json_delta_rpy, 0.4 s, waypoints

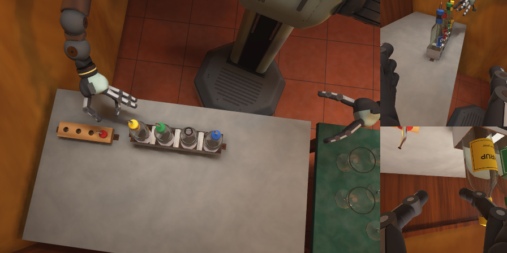R 614 -377 188, 57 53 -63, -68 73 1, 43, tips 0 -31 145, 23 103 129, 0 29 147, -23 100 131. L 343 286 255, 47 -85 -22, -86 -50 9, 126, tips 0 76 145, 23 -74 147, 0 -74 147, -23 -74 147. Base. Camera 718 -20 1169, -18 -8 -98, -41 91 0

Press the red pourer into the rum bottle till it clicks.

{"right": {"position": {"x": 30.2, "y": -40.2, "z": -77.2}, "rotation": {"roll": -0.7, "pitch": -0.3, "yaw": -0.7}, "grip": 0.35, "thumb": {"thumb_x": 0.0, "thumb_y": -0.2, "thumb_z": -0.1}, "index": {"index_x": 0.0, "index_y": 0.3, "index_z": -0.4}, "middle": {"middle_x": 0.0, "middle_y": -0.1, "middle_z": 0.1}, "ring": {"ring_x": 0.0, "ring_y": 3.4, "ring_z": -3.4}}, "left": {"position": {"x": -0.3, "y": 0.0, "z": -0.2}}, "base": {"forward": 0.2, "left": 0.1, "turn_left": 0.0}}
